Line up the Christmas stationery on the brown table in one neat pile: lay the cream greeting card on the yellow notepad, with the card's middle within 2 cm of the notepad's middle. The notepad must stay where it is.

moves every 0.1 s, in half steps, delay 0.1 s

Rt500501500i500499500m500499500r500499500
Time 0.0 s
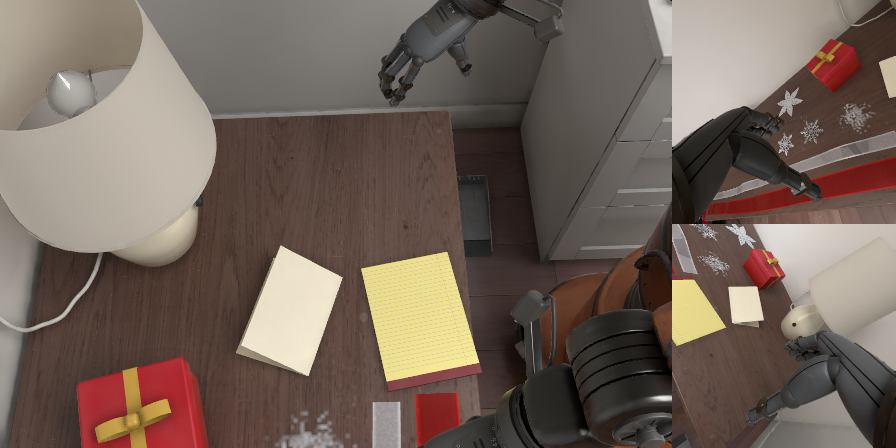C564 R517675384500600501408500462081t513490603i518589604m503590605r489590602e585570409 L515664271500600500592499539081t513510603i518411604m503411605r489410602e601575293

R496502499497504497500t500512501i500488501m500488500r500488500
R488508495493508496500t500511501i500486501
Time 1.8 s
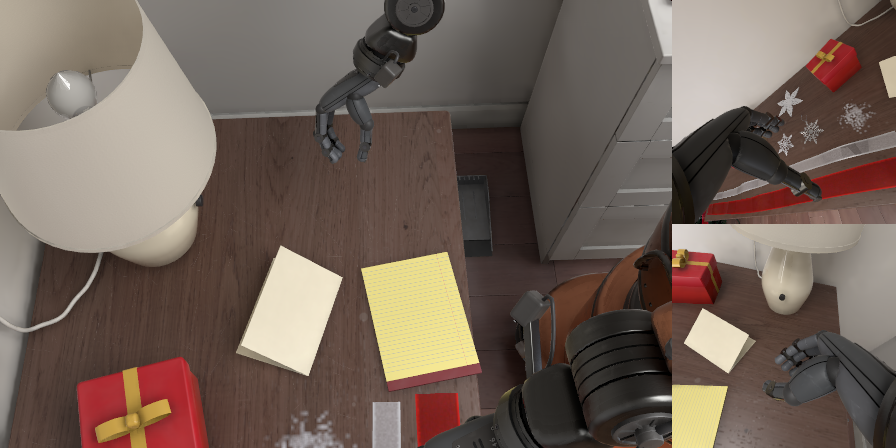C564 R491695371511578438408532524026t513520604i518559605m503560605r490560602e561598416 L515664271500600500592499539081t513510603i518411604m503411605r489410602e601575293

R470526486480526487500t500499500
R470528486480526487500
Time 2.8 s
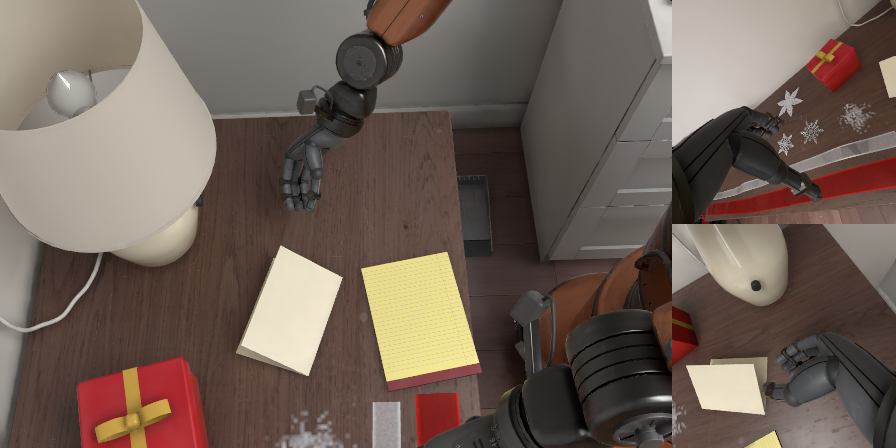C564 R474711361488546412437565543028t513519604i518560605m503560605r490560602e551622412 L515664271500600500592499539081t513510603i518411604m503411605r489410602e601575293

R489536482483522489500
R495528485490516493500
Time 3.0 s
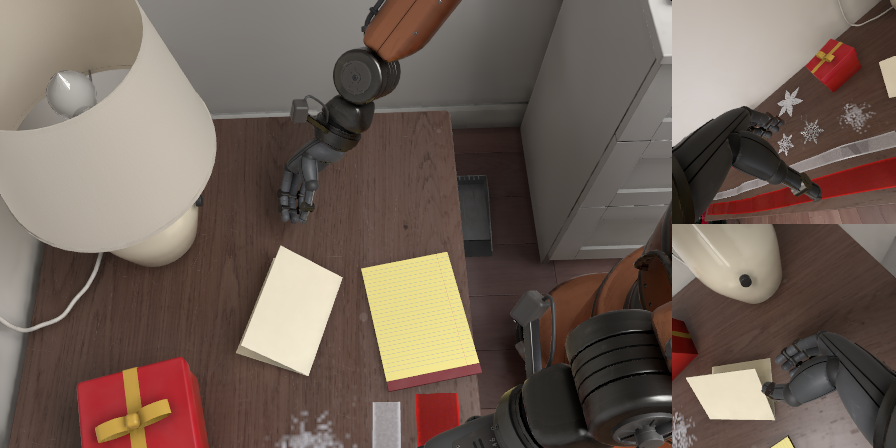C564 R473715359482540410445572543028t513519604i518560605m503560605r490560602e549628411 L515664271500600500592499539081t513510603i518411604m503411605r489410602e601575293

R501516490494510497500
R501506496
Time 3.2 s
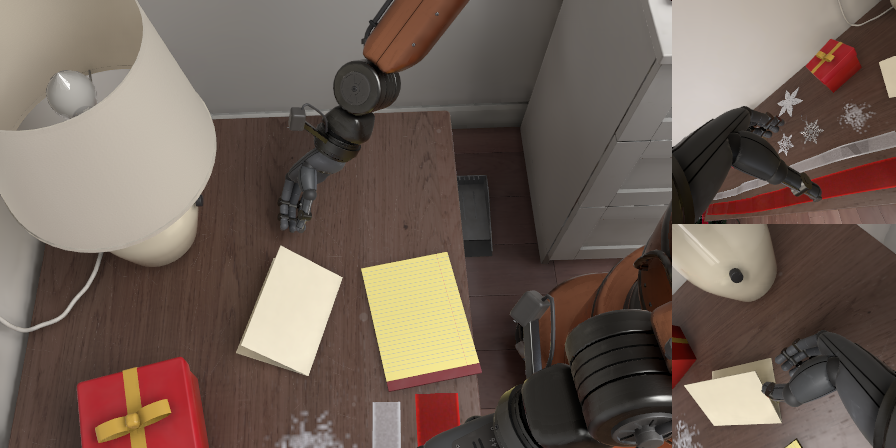C564 R472718358478537410448574543028t513519604i518560605m503560605r490560602e549631410 L515664271500600500592499539081t513510603i518411604m503411605r489410602e601575293

hold
hold
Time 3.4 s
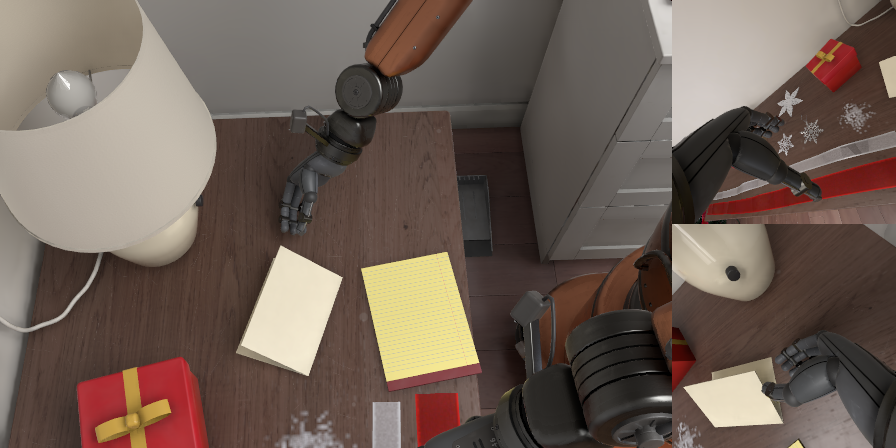C564 R472718358477537410449574543028t513519604i518560605m503560605r490560602e549632410 L515664271500600500592499539081t513510603i518411604m503411605r489410602e601575293

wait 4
R501498499
hold
hold
hold
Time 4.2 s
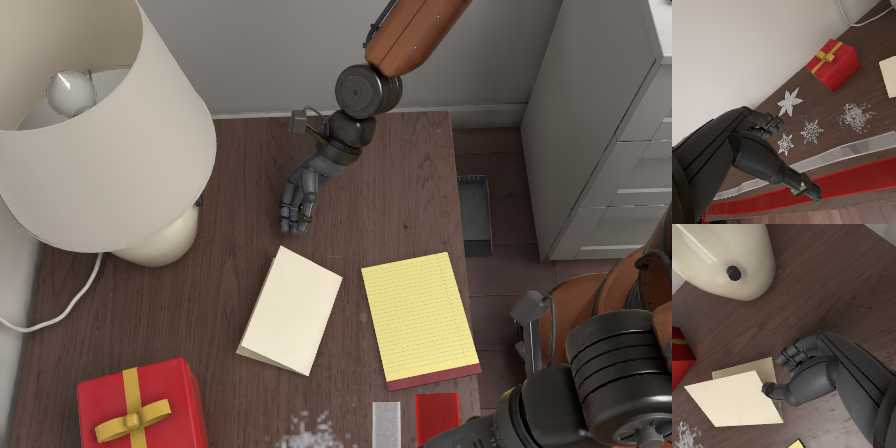C564 R472718357477537410449574543028t513519604i518560605m503560605r490560602e549632410 L515664271500600500592499539081t513510603i518411604m503411605r489410602e601575293

R495500493
R491502483t500501500r500499500
R490506469t500505499i500498500m500498500
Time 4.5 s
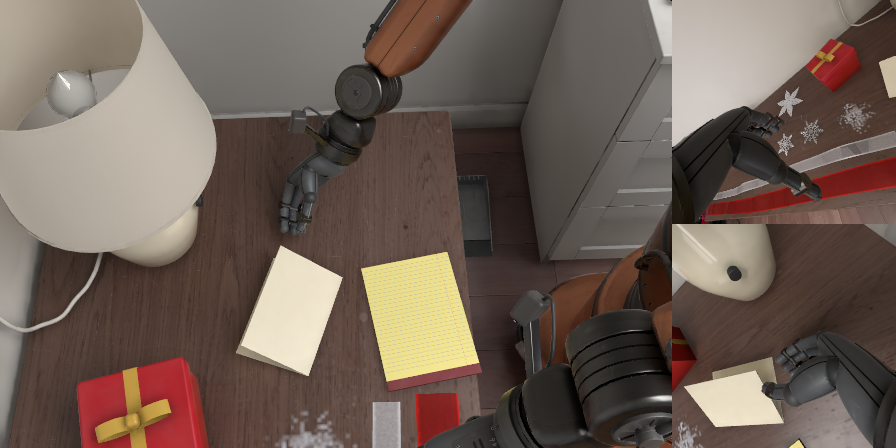C564 R472718357477537410449574543028t513519604i518560605m503560605r490560602e549632410 L515664271500600500592499539081t513510603i518411604m503411605r489410602e601575293

R490508461t500505500i500496500m500495500r500495500
R491508459i500495500m500495500
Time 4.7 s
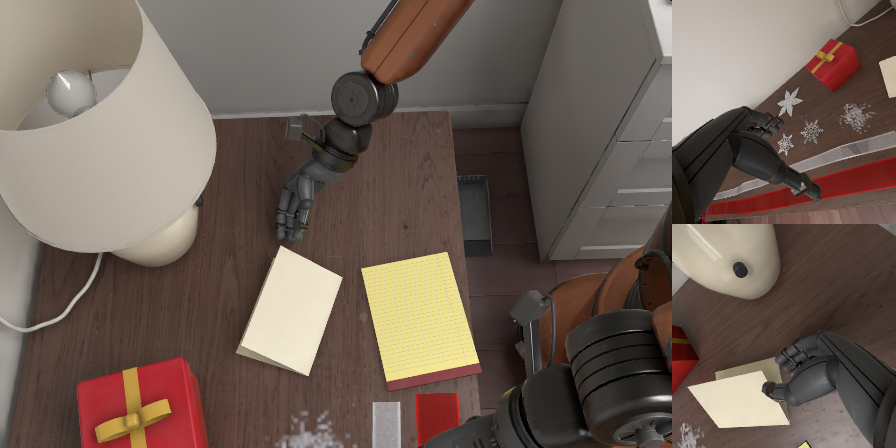C564 R470719354477537410449574543026t513521604i518559605m503559605r490559602e547633407 L515664271500600500592499539081t513510603i518411604m503411605r489410602e601575293

R493504461t500503500i500495500m500495500r500494500
R497504468t500503500i500495500m500495500r500494500
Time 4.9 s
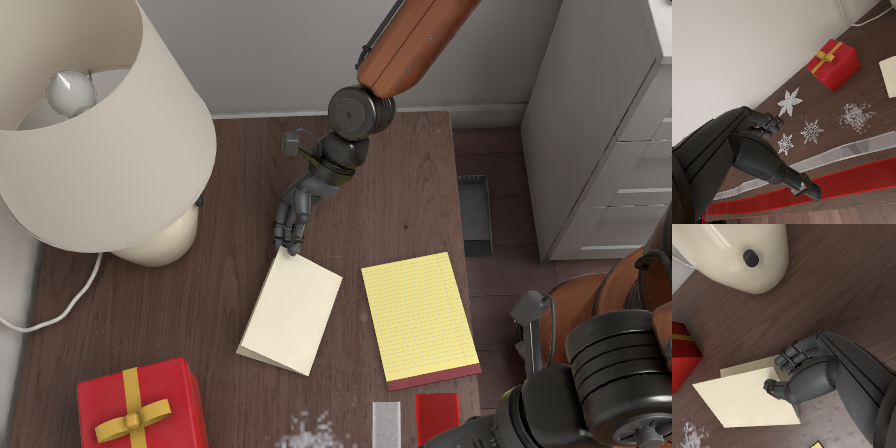C564 R469719349477536410449574543020t513524604i518556605m503556605r490556602e546634403 L515664271500600500592499539081t513510603i518411604m503411605r489410602e601575293

R499504477t500503500i500495500m500495500r500494500
R500502489t500503500i500495500m500495500r500494500
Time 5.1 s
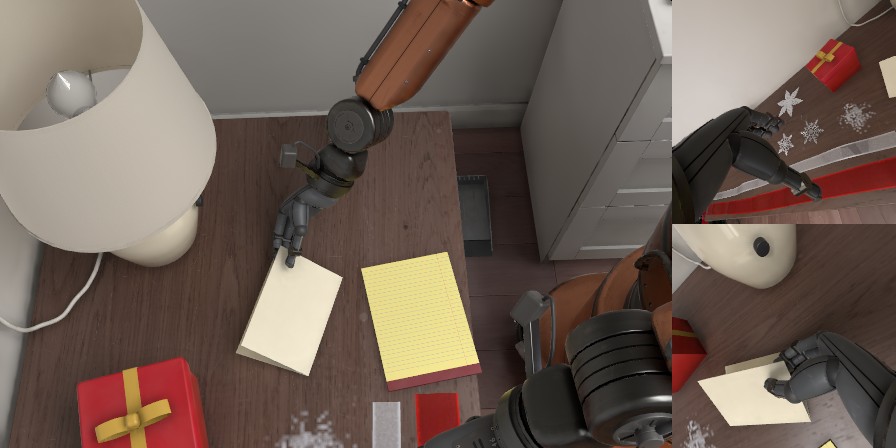C564 R469720345477537410449574543015t513525604i518553605m503553605r490553602e545635401 L515664271500600500592499539081t513510603i518411604m503411605r489410602e601575293

Rt500504500i500495500m500495500r500494500
Rt500504500i500495500m500495500r500494500
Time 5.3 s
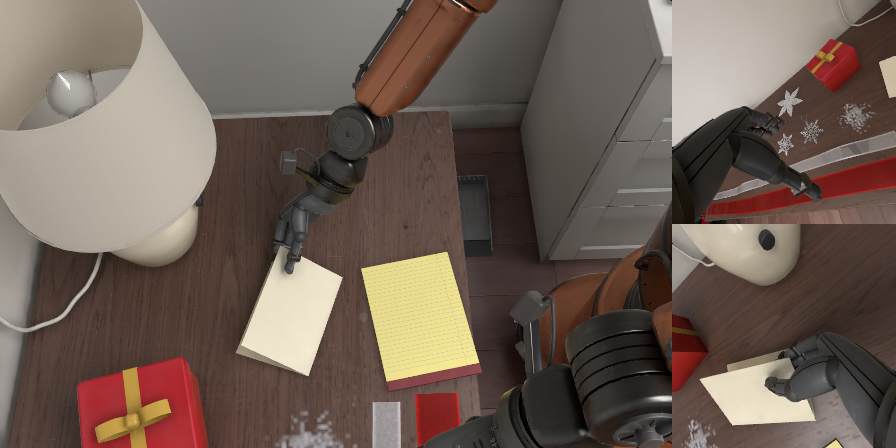C564 R469720344477537410449574543011t513527604i518550605m503550605r490549603e545635400 L515664271500600500592499539081t513510603i518411604m503411605r489410602e601575293

Rt500504500i500495500m500495500r500495500
Rt500504500i500495500m500495500
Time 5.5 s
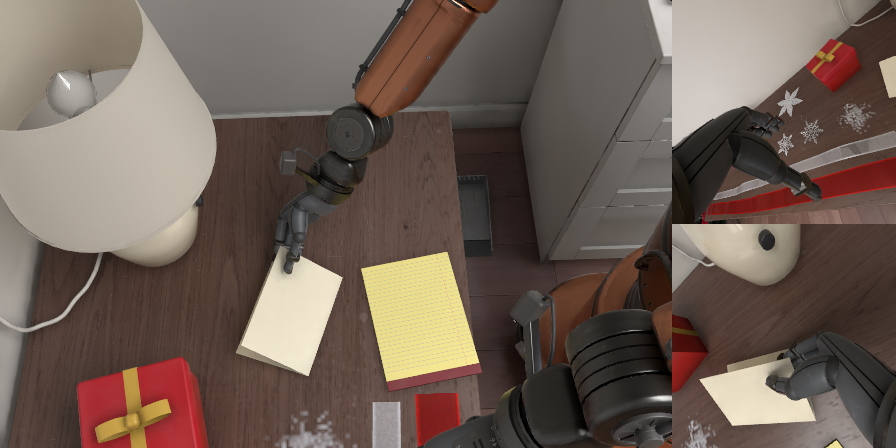C564 R469720344477537410449574543005t513529604i518547605m503547606r489545603e545635400 L515664271500600500592499539081t513510603i518411604m503411605r489410602e601575293

Rt500504500i500496500
R500498500
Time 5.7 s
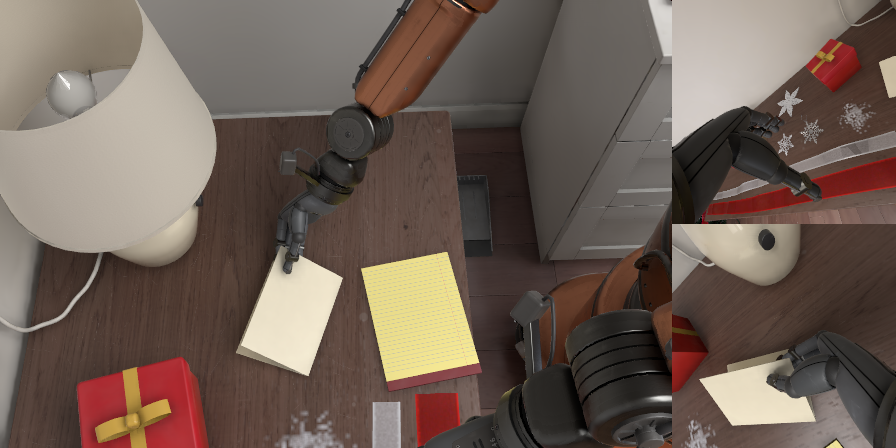C564 R469721344477537410449574543001t513531604i518545606m503544606r489543603e545635400 L515664271500600500592499539081t513510603i518411604m503411605r489410602e601575293

Rt500504499i500497499m500499499r500495499
Rt501508497i499495498m500498499
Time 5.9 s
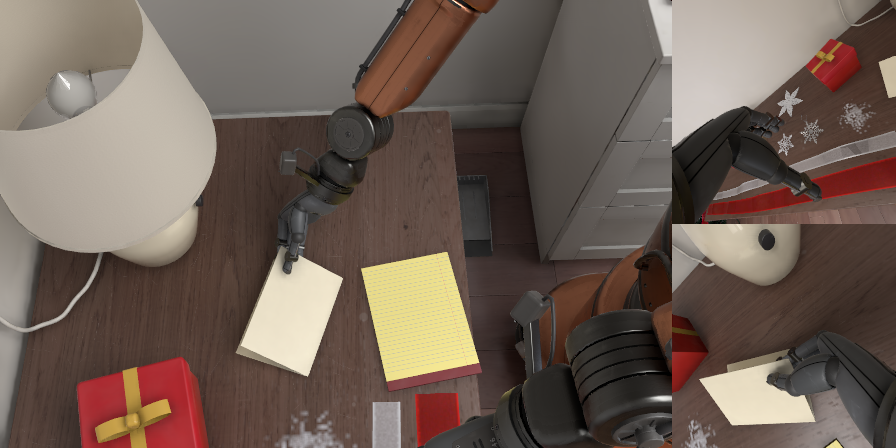C564 R469720344477537410449574543000t513531605i518544606m503543606r489543603e545635400 L515664271500600500592499539081t513510603i518411604m503411605r489410602e601575293

Rt501512495i499493497m500497498r500497499
R501498499t501510496i499495498m500498499r501498499
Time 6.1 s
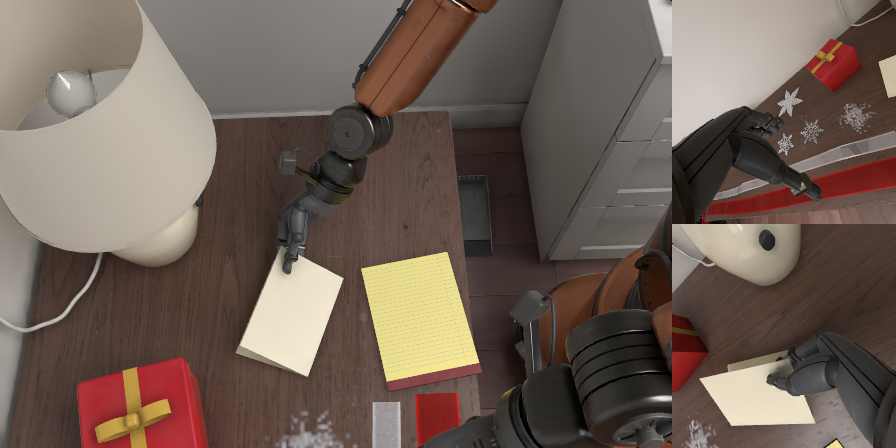C564 R469720344477536410449574543000t513532605i518543606m503542605r489541603e545635400 L515664271500600500592499539081t513510603i518411604m503411605r489410602e601575293

R503488500t500508497i500496498m500499499r501498499
R506474500t500506498
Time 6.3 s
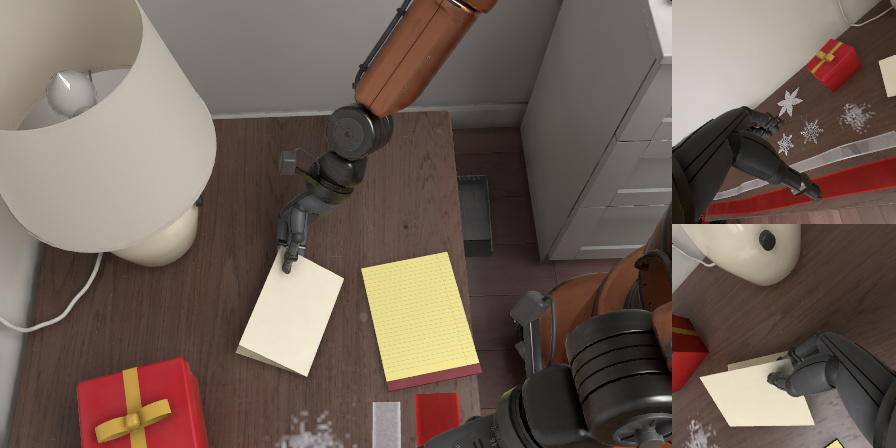C564 R469720344477536410449574543000t513533604i517543605m503542605r489541603e545635400 L515664271500600500592499539081t513510603i518411604m503411605r489410602e601575293

R513458498500492503500t500505498i500496498r500499499
R517448496500482503500i500497499
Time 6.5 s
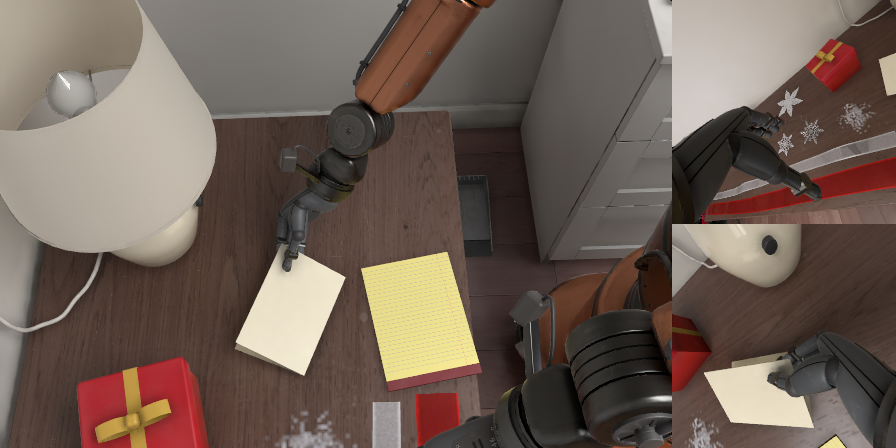C564 R469718344477536410449574543000t513533604i518543605m503542605r490540602e545632400 L515664271500600500592499539081t513510603i518411604m503411605r489410602e601575293

R515458498500480500500t500504499m501500500
R511474500500482500500
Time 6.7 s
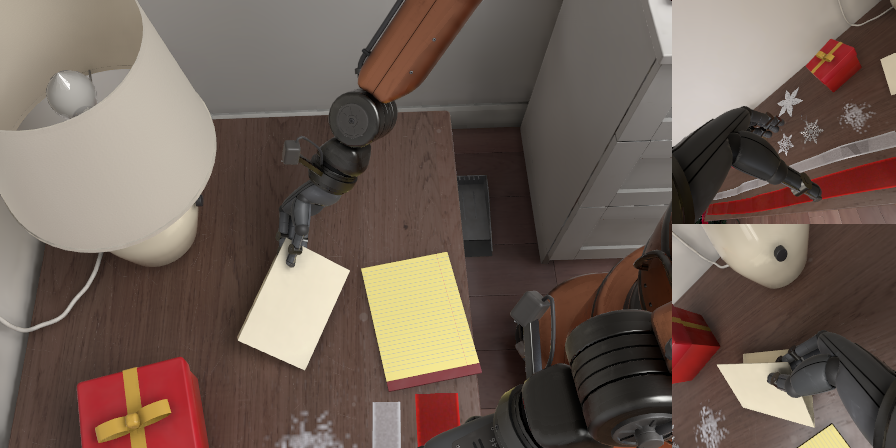C564 R471712343482536408445574540000t513532604i518543605m503542605r489540602e546628402 L515664271500600500592499539081t513510603i518411604m503411605r489410602e601575293

R506488500500488500500r500501500
hold
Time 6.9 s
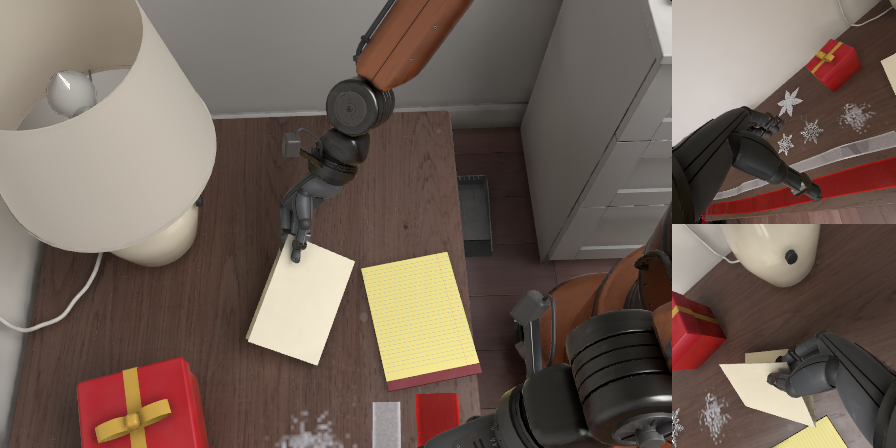C564 R473709343489537408443574536000t513532604i518543605m504542605r489540602e546626403 L515664271500600500592499539081t513510603i518411604m503411605r489410602e601575293

Rm499500500
hold
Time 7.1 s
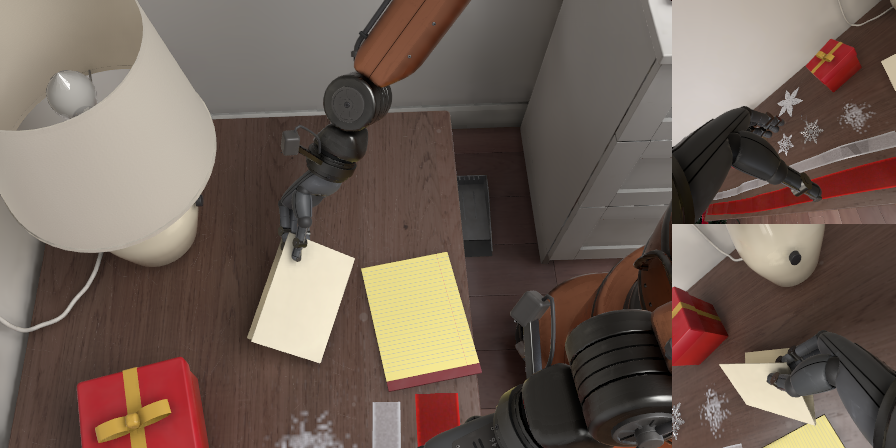C564 R473709343491537407442574535000t513532604i518543605m504542605r489541602e546626403 L515664271500600500592499539081t513510603i518411604m503411605r489410602e601575293

R503500500
R510500498499496499500i500498499
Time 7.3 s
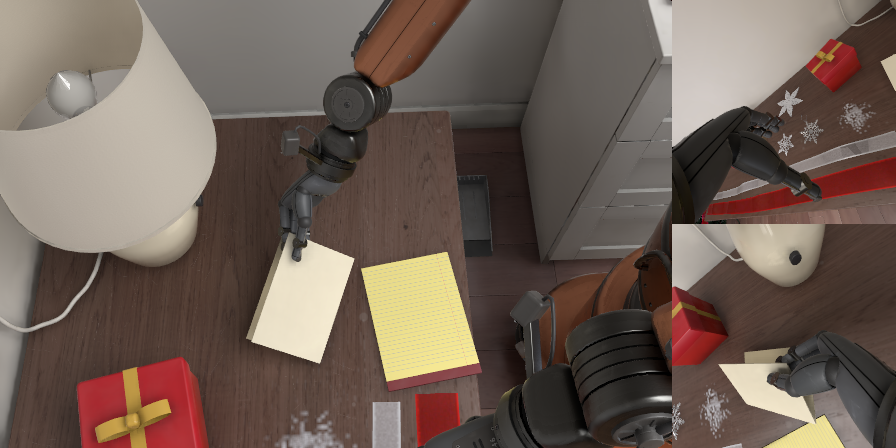C564 R473709343491537407442574535000t513532604i518543605m503543605r489541602e546626403 L515664271500600500592499539081t513510603i518411604m503411605r489410602e601575293

R522500496496490499500
R542502492494482500500
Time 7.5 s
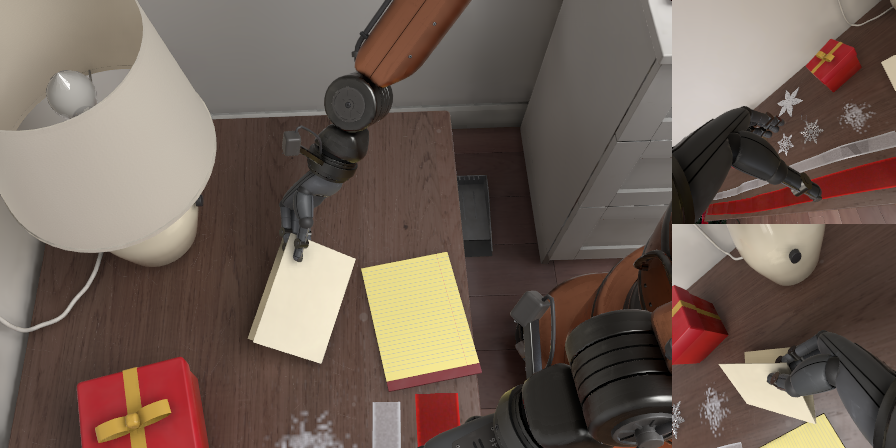C564 R474709343492536407442574534000t513532604i518543605m503543605r489541602e546626404 L515664271500600500592499539081t513510603i518411604m503411605r489410602e601575293

R559506492492476500500
R572506490490470499500
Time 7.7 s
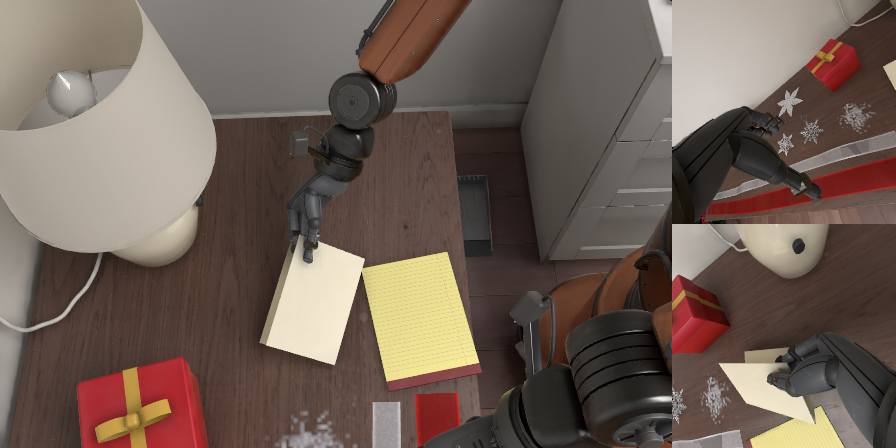C564 R478709342498534406440575529000t513532604i518543605m503543605r489541602e547627407 L515664271500600500592499539081t513510603i518411604m503411605r489410602e601575293

R579506488490466499500
R580506487489466498500
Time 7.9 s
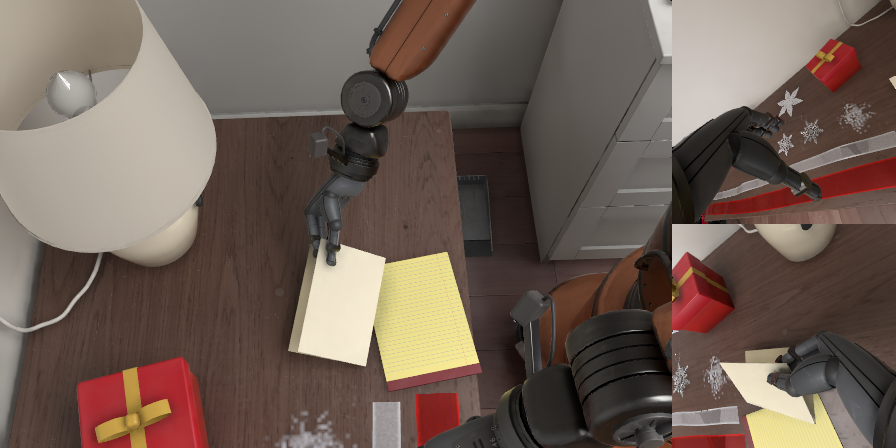C564 R486710341508531405438576519000t513532604i518544605m503543605r489541602e549629411 L515664271500600500592499539081t513510603i518411604m503411605r489410602e601575293

R577506487489468498500
R569512487490470499500
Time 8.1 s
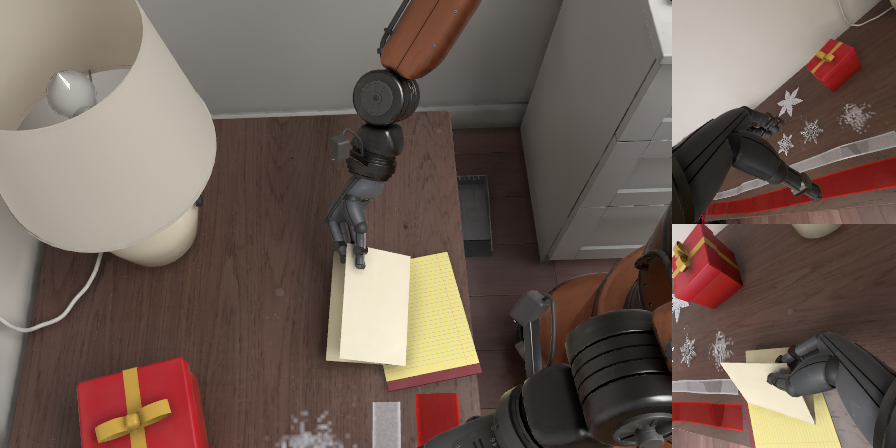C564 R495711340520527406436577508000t513532604i518544605m503543605r489541602e551631415 L515664271500600500592499539081t513510603i518411604m503411605r489410602e601575293

R556520489492476500500
R531528496494486500500
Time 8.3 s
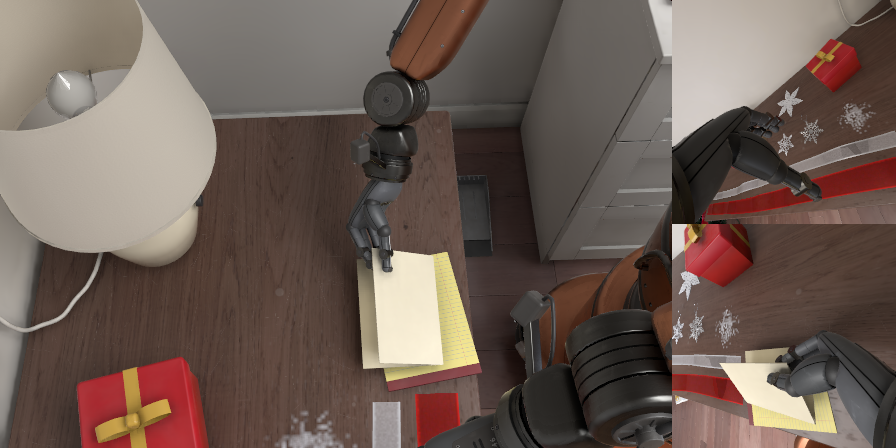C564 R504712339531524408436577498000t513532604i518544605m503543605r489541602e552633417 L515664271500600500592499539081t513510603i518411604m503411605r489410602e601575293

R510534501
R496530504
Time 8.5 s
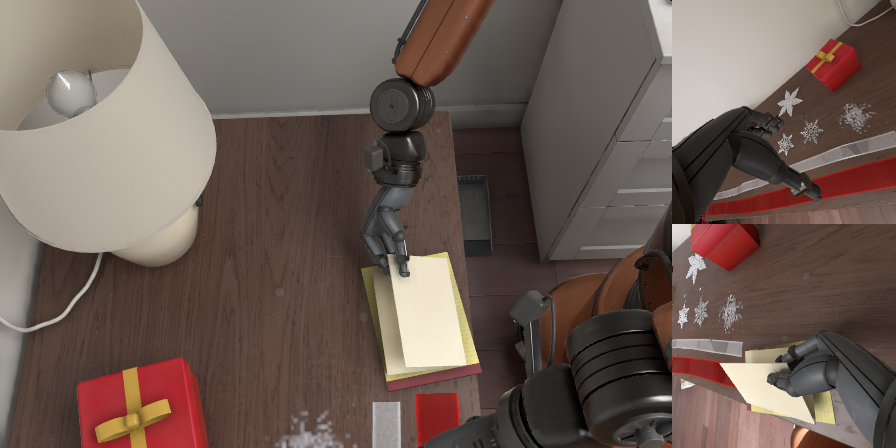C564 R508715338537522410436577493000t513532604i518544605m503543605r489541602e553637418 L515664271500600500592499539081t513510603i518411604m503411605r489410602e601575293

R494522503
R496512502
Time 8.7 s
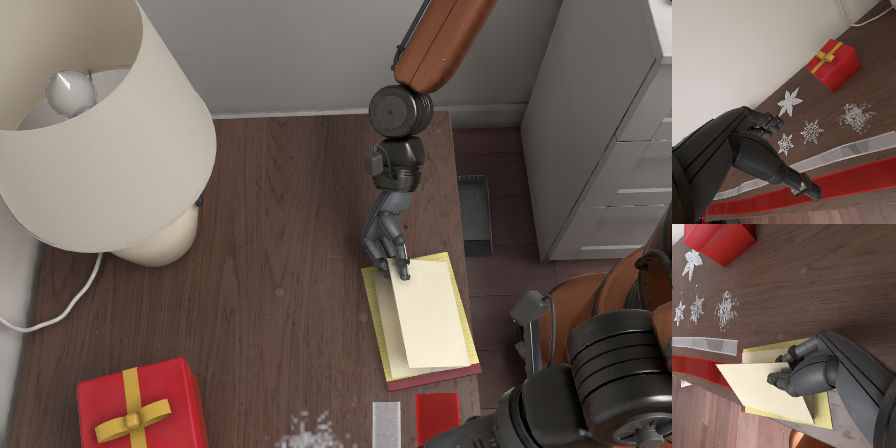C564 R507718339537521410437577492000t513532604i518544605m503543605r489541602e553640418 L515664271500600500592499539081t513510603i518411604m503411605r489410602e601575293

hold
hold
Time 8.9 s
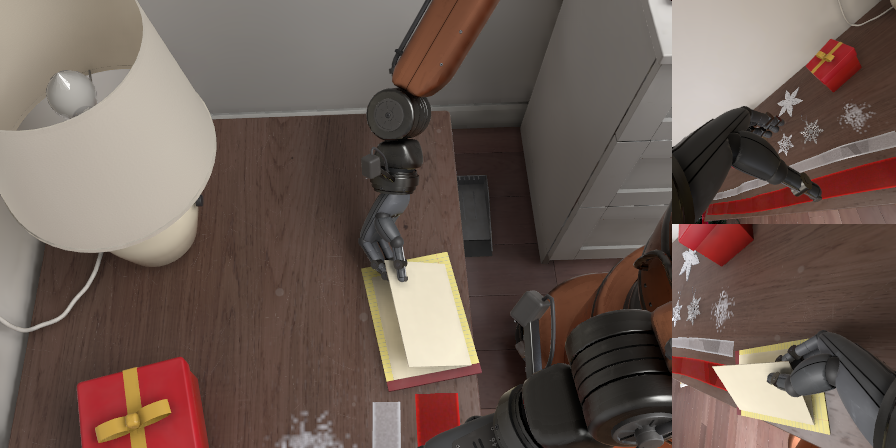C564 R507720339537521410437577492000t513532604i518544605m503543605r489541602e553641417 L515664271500600500592499539081t513510603i518411604m503411605r489410602e601575293

hold
Rt500502499i500499499
Rt500499500i500499500
Rt500498500i500502500m500502500r500502500
Rt500496500i500504500m500505500r500505500
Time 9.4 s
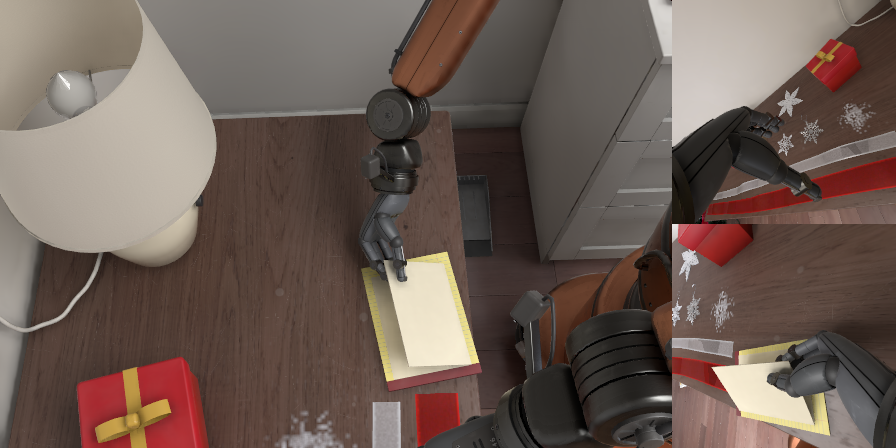C564 R507720339537522410437577493000t513532604i518544605m503543605r489541602e553641417 L515664271500600500592499539081t513510603i518411604m503411605r489410602e601575293

Rt500493500i500510500m500509500r500512501
Rt500496500i500508500m500508500r500509500
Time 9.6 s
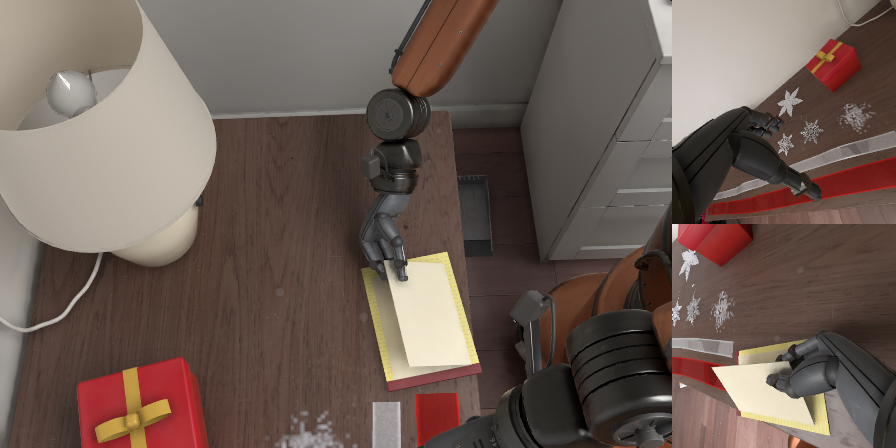C564 R507720339537522410437577493002t513530604i518545605m503545605r489543602e553641417 L515664271500600500592499539081t513510603i518411604m503411605r489410602e601575293

Rr500507500
hold
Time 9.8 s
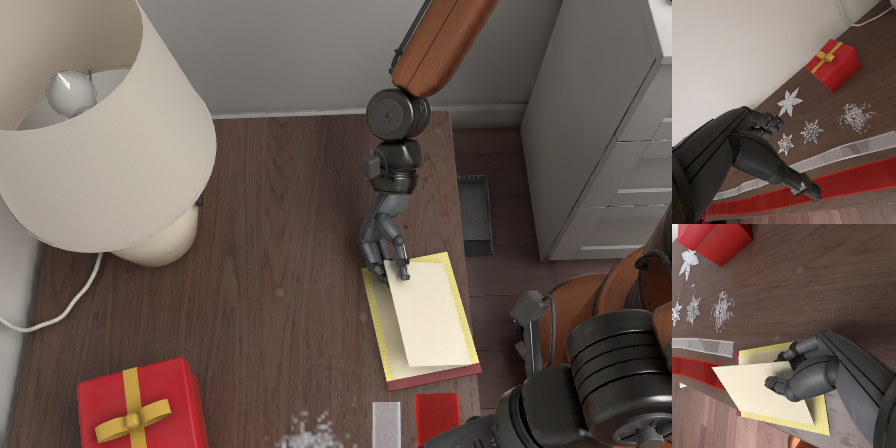C564 R507720339537522410437577493012t513526604i518551605m503550605r489550602e553641417 L515664271500600500592499539081t513510603i518411604m503411605r489410602e601575293

R497498506e503506506
R495496514
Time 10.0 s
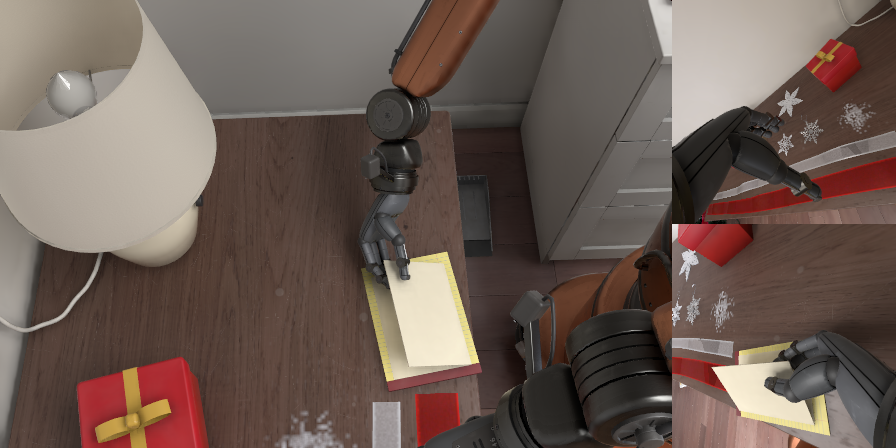C564 R507720339537522410437577493014t513526604i518553605m503552605r489553602e553641417 L515664271500600500592499539081t513510603i518411604m503411605r489410602e601575293

R489494530t499493500i499507500m500507500r500507500
R479490546
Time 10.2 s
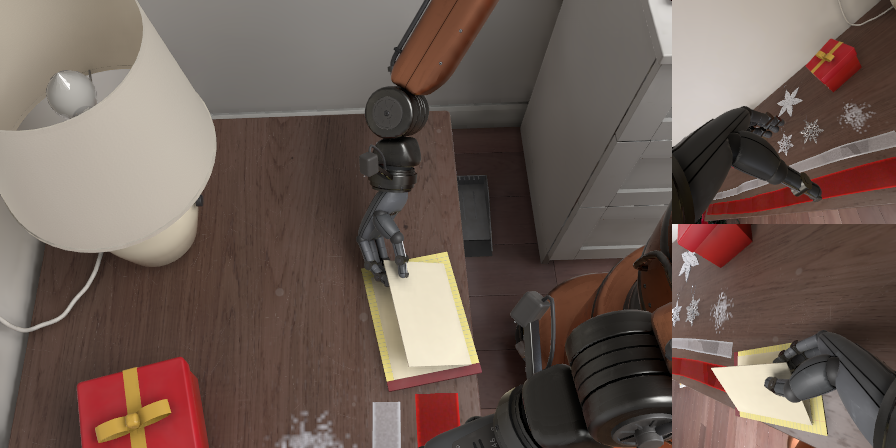C564 R506720340537522410437577493014t513526604i518553605m503552605r489553602e553642418 L515664271501600500592499539081t513510603i518411604m503411605r489410602e601575293

R476480556
R476464556
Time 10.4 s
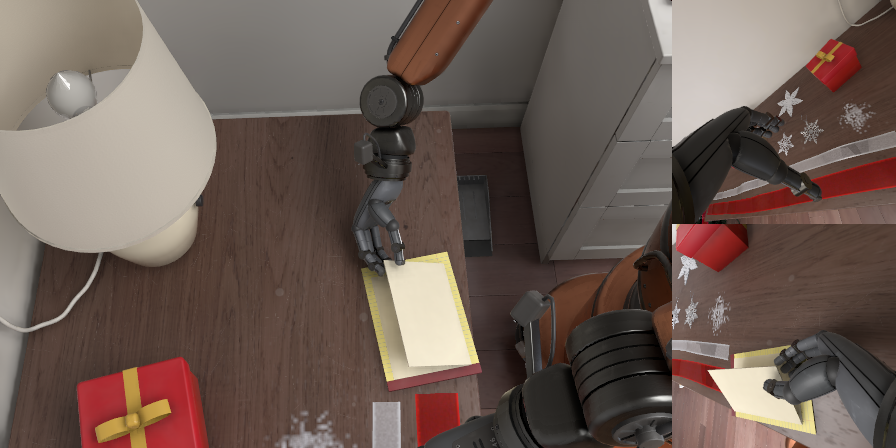C564 R504719345537522410437577493023t513521604i518558605m503557605r489558602e554641419 L515664271500600500592499539081t513510603i518411604m503411605r489410602e601575293

R478448548t500499500
R485434535
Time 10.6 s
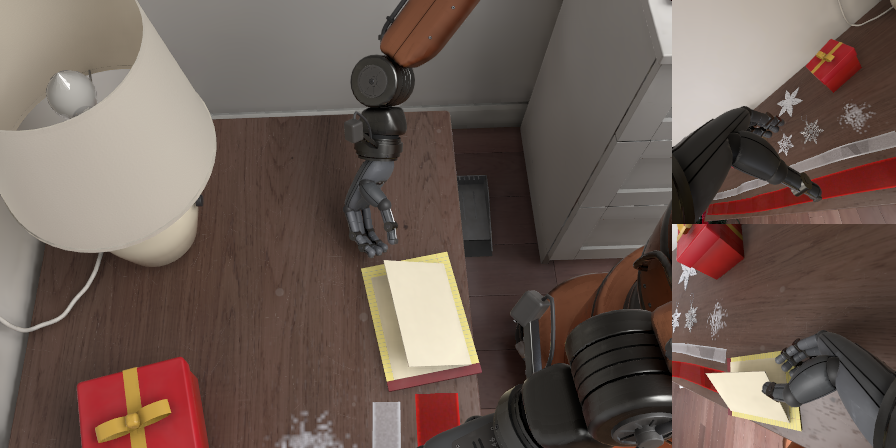C564 R501715351537522410437577493027t512519604i517560605m503559605r489560602e555639421 L515664271500600500592499539081t513510603i518411604m503411605r489410602e601575293

R491438519
R496456510
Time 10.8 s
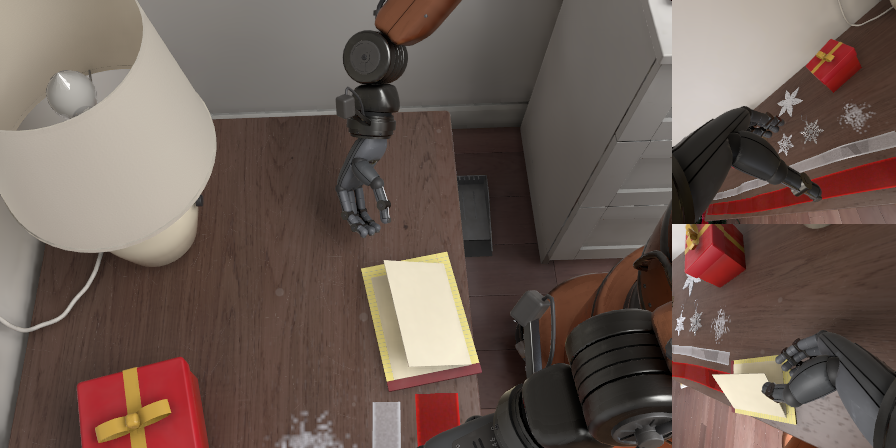C564 R499708355537522410437577493028t512519604i517560605m503559605r489560602e556634422 L515664271500600500592499539081t513510603i518411604m503411605r489410602e601575293

R497478506
R500492503
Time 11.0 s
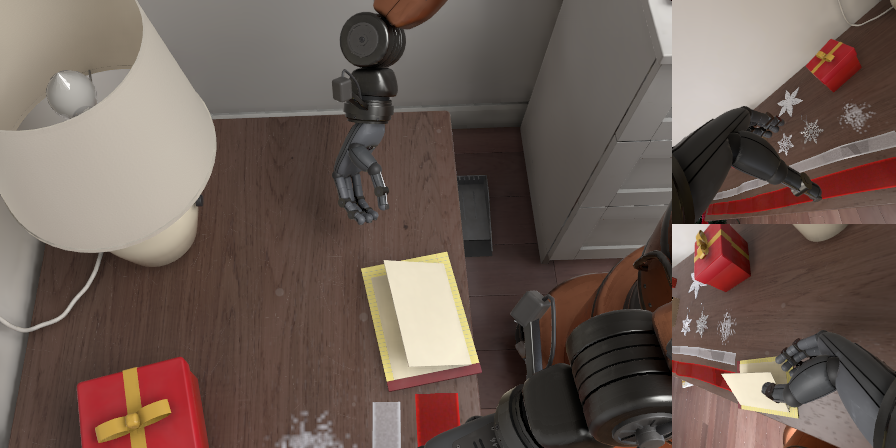C564 R499703356537522410437577493028t512519604i517560605m503559605r489560602e556630423 L515664271500600500592499539081t513510603i518411604m503411605r489410602e601575293

hold
hold
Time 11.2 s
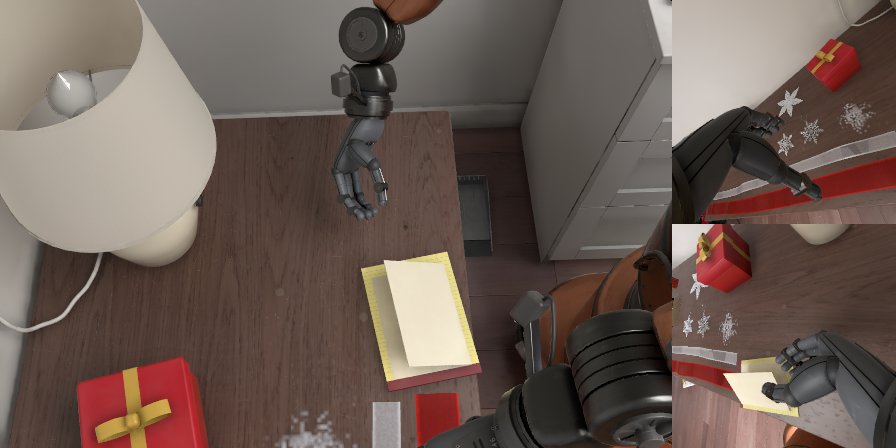C564 R499702357537522410437577493028t512519604i517560605m503559605r489560602e556629423 L515664271500600500592499539081t513510603i518411604m503411605r489410602e601575293

hold
hold
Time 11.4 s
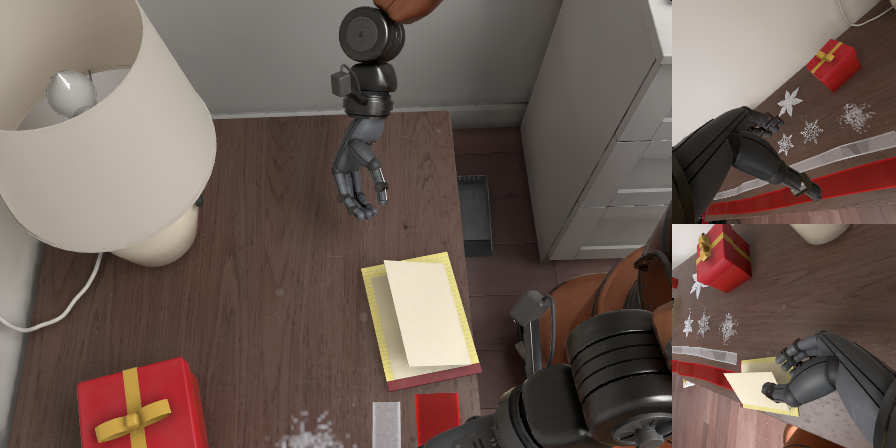C564 R499702357537522410437577493028t512519604i517560605m503559605r489560602e556629423 L515664271500600500592499539081t513510603i518411604m503411605r489410602e601575293

hold
hold
